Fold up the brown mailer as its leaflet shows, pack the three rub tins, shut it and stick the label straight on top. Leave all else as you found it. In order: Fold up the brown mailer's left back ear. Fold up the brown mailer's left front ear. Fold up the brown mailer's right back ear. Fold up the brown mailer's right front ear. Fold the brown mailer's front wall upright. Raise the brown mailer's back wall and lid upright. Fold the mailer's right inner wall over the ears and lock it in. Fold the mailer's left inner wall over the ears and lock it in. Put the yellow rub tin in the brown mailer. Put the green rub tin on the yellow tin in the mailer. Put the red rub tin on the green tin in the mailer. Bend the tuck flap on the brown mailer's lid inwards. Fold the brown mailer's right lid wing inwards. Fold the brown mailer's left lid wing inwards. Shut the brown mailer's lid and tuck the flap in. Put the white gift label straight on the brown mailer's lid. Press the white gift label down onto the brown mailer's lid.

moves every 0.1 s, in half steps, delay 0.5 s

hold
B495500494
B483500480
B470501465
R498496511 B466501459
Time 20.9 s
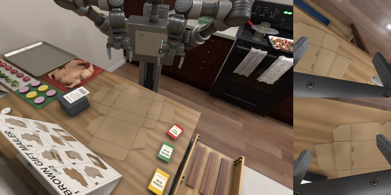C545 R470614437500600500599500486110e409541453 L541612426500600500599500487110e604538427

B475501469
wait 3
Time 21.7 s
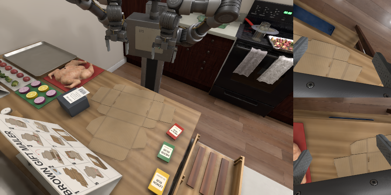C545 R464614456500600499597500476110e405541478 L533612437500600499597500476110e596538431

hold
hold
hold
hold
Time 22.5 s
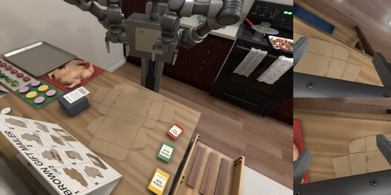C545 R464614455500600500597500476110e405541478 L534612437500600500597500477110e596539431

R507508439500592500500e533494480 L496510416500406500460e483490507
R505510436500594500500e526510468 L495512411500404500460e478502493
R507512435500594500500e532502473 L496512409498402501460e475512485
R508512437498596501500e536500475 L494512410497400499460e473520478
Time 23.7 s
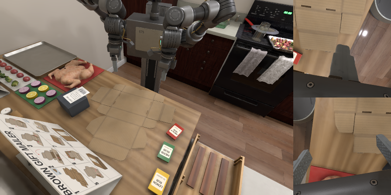C545 R467619426500600500480500402110e421538469 L531618396499600500524500597000e586539429

R506554438491592497500 L491554424485422520500
R508558437491592497500 L494554424483422521500
R506558438489590498500 L495554426483424521500
R504558442489588498500e530544465 L497554427485426520500
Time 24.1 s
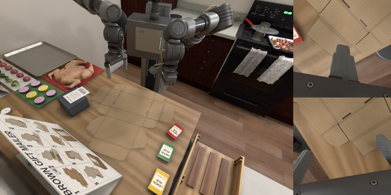C545 R469626414501600497425499434110e426544461 L530626379492599492463505593000e586549421

R503546452491572497500e530526477 L496544440487438516500
R502534464493552497500e526518485 L495532457489456512500
R502516482494528499500 L497516478493476507500
R501506494497512499500
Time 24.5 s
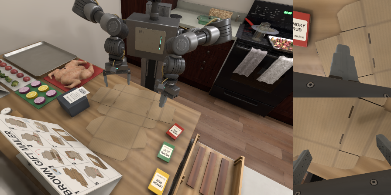C545 R470637401499600491400498491110e430555452 L529637364487596476420505560000e588560415

R500498500
hold
hold
R500518500 L499524498
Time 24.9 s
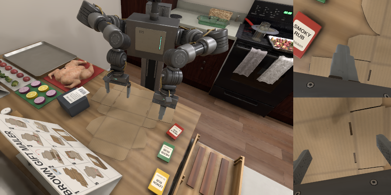C545 R471645393496599487405500530110e435560448 L529644354489593465405500530000e587568412

R499538498 L499546498
R498558497 L501562497
R499560496 L499558496
R499548498 L501538497
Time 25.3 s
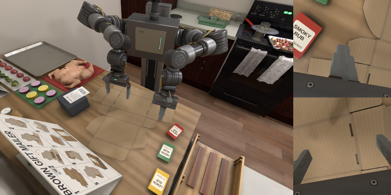C545 R471645393496599487405500531110e435560448 L529644355489593465405500530000e587568412

R500532500
R501522502
R501518502
R500512500
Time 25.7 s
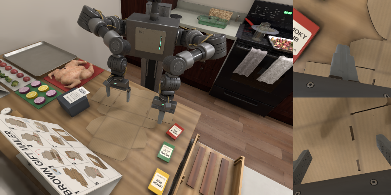C545 R471654393496599487405500530110e434566446 L529654354489593465405500530000e586574410

hold
hold
hold
hold
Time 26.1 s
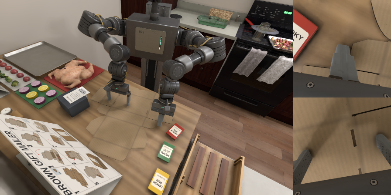C545 R471659393496599486405500530110e434569444 L529656354489593465405500530000e586575409

R500512500500498500500
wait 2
R500514500 L496512498e494500499
L494522499498500501500
R500516500 L491520501
L489510502
L487502502
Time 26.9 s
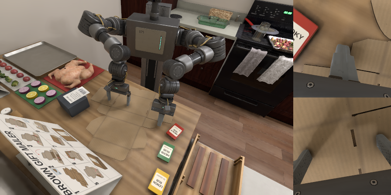C545 R471659393496599486405500530110e434569444 L529656354489593465405500530000e586575409

L487500502
L490492500
L491482501500500500500
L488474501
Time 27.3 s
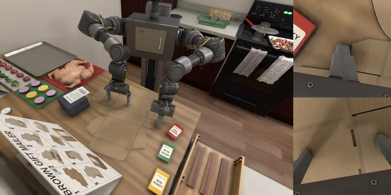C545 R471659393496599486405500530110e434569444 L528659354488593464405500530000e586576409

L487470502
L481464504
L473460506
L461462510
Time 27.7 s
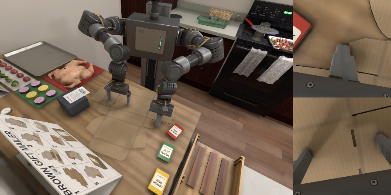C545 R471659393496599486405500530110e434569444 L526657355489593464405500530000e584575409

L449468513
L435484518
L427504521
L430518518
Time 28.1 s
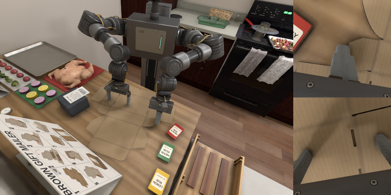C545 R471659393496599486405500530110e434569444 L525651355489593464405501530000e582571410

L437524518
L445534516
L456540510
L470542506
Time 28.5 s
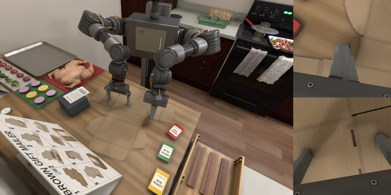C545 R471659393496599486405500530110e434569444 L515646359489593464405500530000e573569411

L482536502
L493524500
L499508503e498496501
L509492520
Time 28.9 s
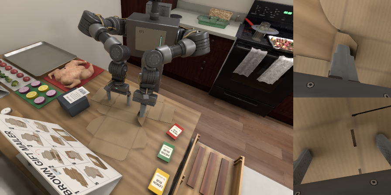C545 R471659393496599486405500530110e434569444 L503651362489593464405500530000e564573411

L521482541502500499500
L544478564506500498500
L565480577512500497500
L589488575522500493500
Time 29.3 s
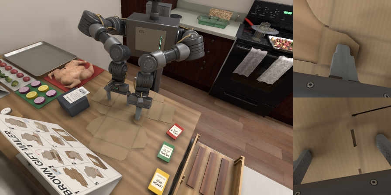C545 R471659393496599486405500530110e434569444 L500656363489593464405500530000e562576411

L604500564529500490500e582480503
L613508559534500489500e580472511
L613512559535500488500e578476512
L607510558534500489500e573488511
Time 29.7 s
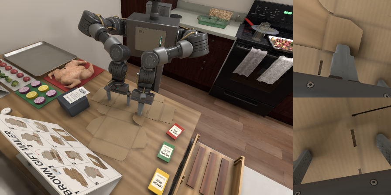C545 R471659393496599486405500530110e434569444 L506653373489593466405500530000e572570411

L596512556529500490500
L567518551520500494500
L538524545
L515518526
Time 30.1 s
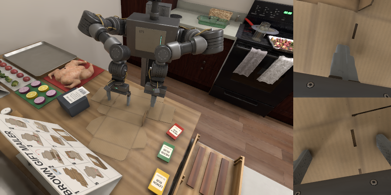C545 R471659393496599486405500530110e434569444 L526652386495598483405500530000e587566413

hold
L499502498
hold
L499502498
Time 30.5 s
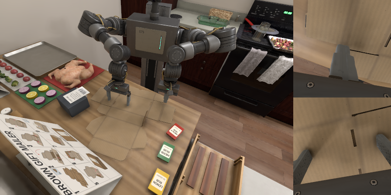C545 R471659393496599486405500530110e434569444 L542655397500600499405500531000e598567414

L499508498
L496518498
L493520500
L488512501
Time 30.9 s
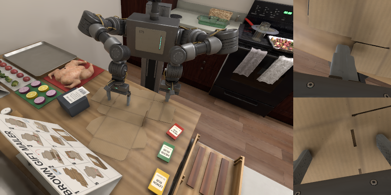C545 R471659393496599486405500530110e434569444 L543657400500600500405500530000e599567414

L487504502
L488502501
L491498501
L493488500
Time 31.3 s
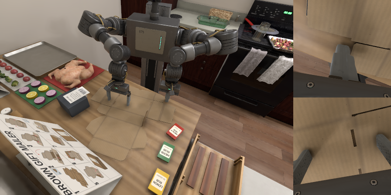C545 R471659393496599486405500530110e434569444 L543659400500600500405500530000e598569413

L490478500
L488470501
L484466501
L478462503e486466512
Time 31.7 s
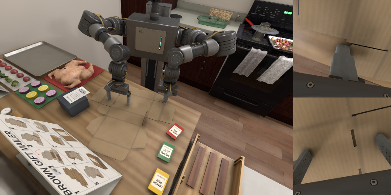C545 R471659393496599486405500530110e434569444 L541659400500600500405500530000e597569413

L467462508e475454517
L455464512e464454518
L442476515e454472510
L430494518
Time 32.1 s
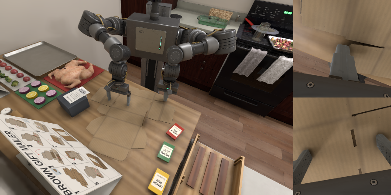C545 R471659393496599486405500530110e434569444 L540655401501600500405501530000e596566414

L424514520
L428530518
L441530516
L450538515
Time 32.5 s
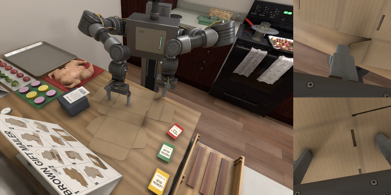C545 R471659393496599486405500530110e434569444 L535647402501600499405501530000e590557417

L463542510
L476540504
L488528501
hold
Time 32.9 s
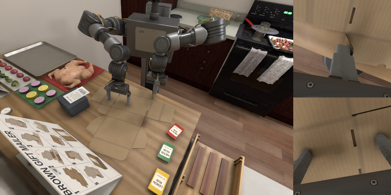C545 R471659393496599486405500530110e434569444 L521649406501600500405501530000e577560415

L497498488
L494486466
R497504499500500500460 L489478442500500500540
R494486499500500500460 L490476429500500500540
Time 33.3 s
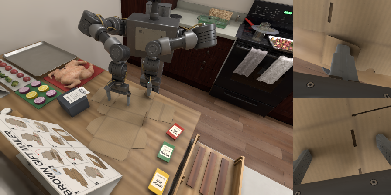C545 R471659393496599486405500530110e434569444 L515656409500600500405500530000e572565414

R471474493497500502460 L495484426498500501540e482492505
R437470485486500505460 L503496433498500501540
R406480479478500507460 L507508439496500501540
R392490477476500507460 L508514444496500501540
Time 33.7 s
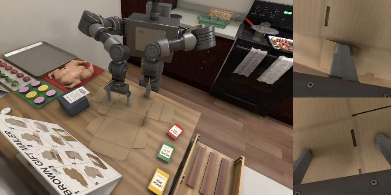C545 R471659393496599486405500530110e434569444 L514655405500600500405500530000e571564414

R395494474477500506460e430492533 L508514444496500501540
R407496474480500506460 L509514446496500501540
R430504475485500506500 L507514461
R456514472 L504518481
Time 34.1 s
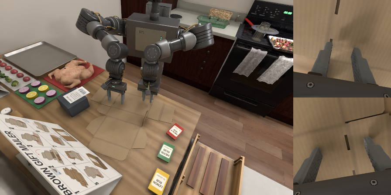C545 R463654391494598481405500530062e426566448 L514653391500600500405500530048e568564414

R481518476 L499524496
R495512486498500501500 L500526500
L503520501
hold
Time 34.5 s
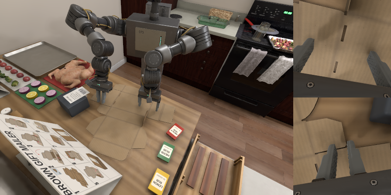C545 R443653386489594467405500530004e414565453 L515656380499600497405500531105e566567413

hold
hold
hold
hold
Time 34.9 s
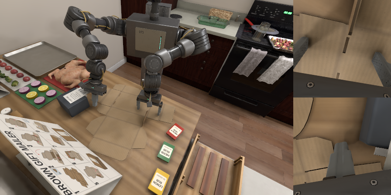C545 R439656382489593464405500530000e414568452 L515659379499600496405500531109e566569413

hold
R501502497
hold
R502502496
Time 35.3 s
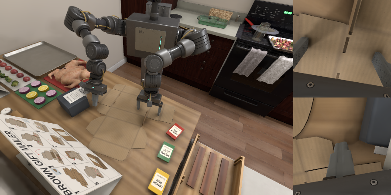C545 R439656382488592464405500530000e414568452 L515659379499600496405500531109e566569413

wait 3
R502512496
R505522497
R508520494502498499500
R511508495
R513502494
R511500495
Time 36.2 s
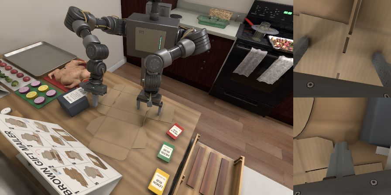C545 R439656382488592464405500530000e414568452 L515659379499600496405500531109e566569413

R508492494
R511482495500500500500
R511472495
R515468494
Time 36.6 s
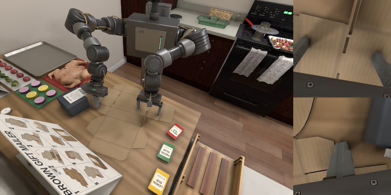C545 R441659381489593464404500529000e415570451 L515659379499600496405500531109e566569413

R520464494
R528462491
R541462486
R554468483
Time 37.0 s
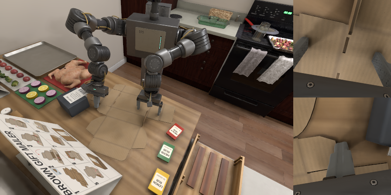C545 R442656381488593465405499530000e417568451 L515659379499600496405500530109e566569412

R563486479
R572504475
R568516475
R563522479
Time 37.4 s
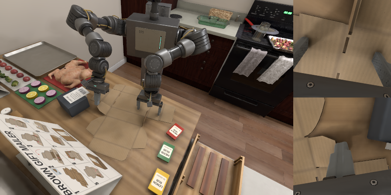C545 R445649380488593464405499530000e420564451 L515659379499600496405500530109e566569412

R554534483e549520479
R545542484
R528542488
R517536493
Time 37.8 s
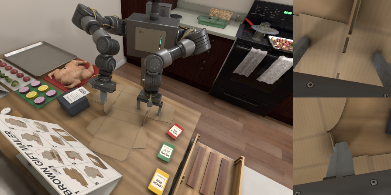C545 R457646376489593464404500529000e431565447 L515659379499600496405500530109e566569413

R507522495
R503510501
R505492521
R507482546
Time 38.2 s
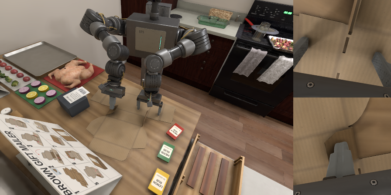C545 R467653373489593464404500530000e439570443 L515659379499600496405500530109e566569412

R502476578506500498500
R492478602512500497500
R472488611522500493500e432466535
R454500614529500490500
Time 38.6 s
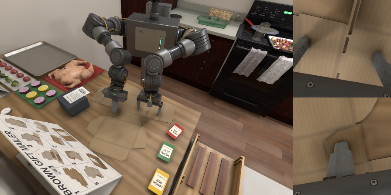C545 R468656373489593464404500530000e439571443 L515659379499600496405500530109e566569413

R443508612534500489500
R443510612535500491500
R448510608533500492500
R456512603529500493500
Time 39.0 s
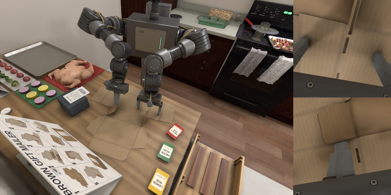C545 R468652390490594468404500529000e429564448 L515659379499600496405500530109e566569412

R476518582520502494500
R495524557
R503518529504500499500
hold
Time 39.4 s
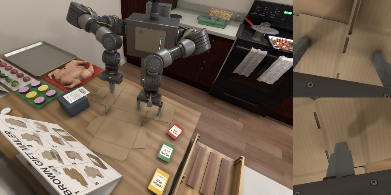C545 R457653412497599489404500529000e413563455 L515659379499600496405500530109e566569412

hold
hold
R505512497e507500495
R507522495
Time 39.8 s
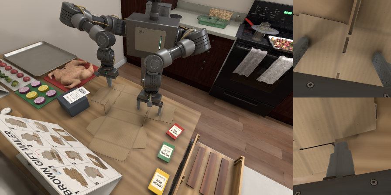C545 R453656427500600499405500530000e406565458 L515659379499600496405500530109e566569412

R510520493
R510508493
R511502495
R511500495
R509492496
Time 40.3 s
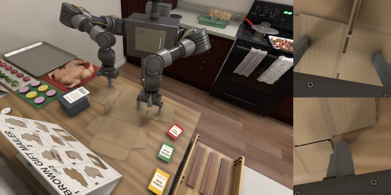C545 R454658427500600500404500529000e407565458 L515659379499600496405500530109e566569412

R509482496
R511474495
R514468493
R518464490
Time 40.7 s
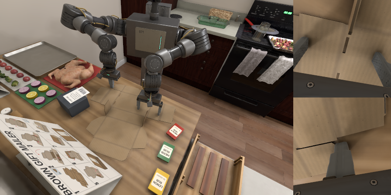C545 R455659427499600500404500530000e408566456 L515659379499600496405500530109e566569412

R525460488
R539462483
R551468480
R564486476
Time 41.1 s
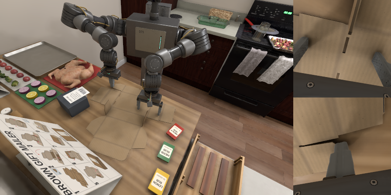C545 R456655427499600500404499530000e409563457 L515659379499600496405500531109e566569412

R571506473
R570518474
R565522478e557510471
R555532482
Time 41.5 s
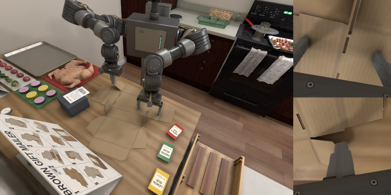C545 R461648425499600500405499530000e414558457 L515659379499600496405500531109e566569412

R544540487
R529542490
R517536493
R507522495
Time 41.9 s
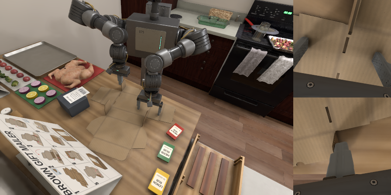C545 R474648421499600500404499529000e426560451 L515659379499600496405500531109e566569412

R503508501
R504498517
R510494537
R514486560
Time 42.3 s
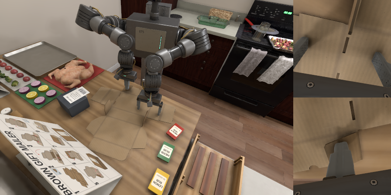C545 R482656419500600500404500529000e432565446 L515659379499600496405500531109e566569412

R516482574
R497490567
R476502550
R461510531e461498514
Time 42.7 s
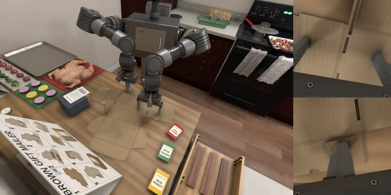C545 R483657421500600500404500529000e432565447 L515659379499600496405500531109e566569412

R461510517
R475506505
R488504501
hold
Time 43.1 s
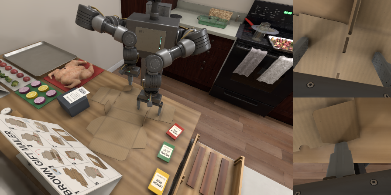C545 R483655435500600499404500529000e428563449 L515659379499600496405500531109e566569412

hold
hold
hold
R499500488 L501522502
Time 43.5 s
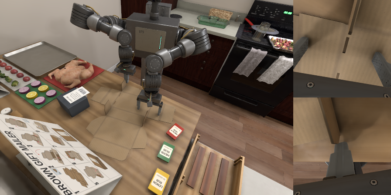C545 R478656437500600500404500529000e423563451 L515659379499600496405500531109e566569412

R498498482 L504526502502498499500
R496490481
R496480483 L504528502
R496474483
